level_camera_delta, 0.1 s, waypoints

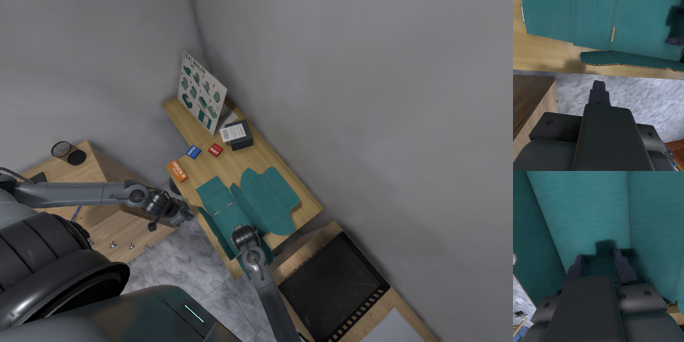R -59 924 80, -10 99 14, 82 0 58, 54. L -279 876 145, 27 96 -7, 53 -21 -82, 0. Base. Head 35 68. Camera 941, 0 93 38, 100 0 0

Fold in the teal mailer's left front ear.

R499507500500502501499 L527537544500501500501 B500500500 E499500
